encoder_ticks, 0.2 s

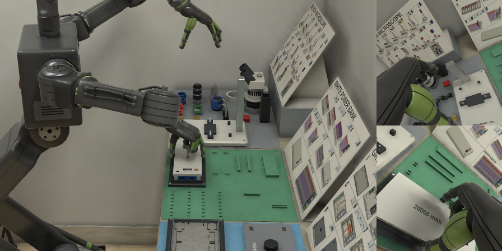R joints 91 40 -113 130 39 -84 111, 416 -135 824, 2 0 -100, 98 -19 2, 55, tips 15 0 125, 15 95 126, 6 45 62, -10 43 56, -22 42 51. L joints 113 28 -80 101 78 -95 71, 490 68 1117, 0 0 -100, -100 0 0, 96, tips 15 12 123, 21 -106 124, 4 -106 125, -13 -107 122, -28 -104 102. Torso joints 356. Base. Camera 112 -1842 1743, 16 89 -43, 98 -17 1
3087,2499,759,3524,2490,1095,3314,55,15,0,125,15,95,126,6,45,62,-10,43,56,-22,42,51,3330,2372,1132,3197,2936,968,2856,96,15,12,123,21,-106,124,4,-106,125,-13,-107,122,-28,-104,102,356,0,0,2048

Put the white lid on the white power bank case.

3087,2497,760,3523,2492,1094,3314,42,15,1,125,15,94,126,6,44,63,-10,43,55,-21,41,52,3330,2372,1132,3196,2936,968,2856,96,15,12,123,21,-106,124,4,-106,125,-13,-107,122,-28,-104,102,356,0,0,2048
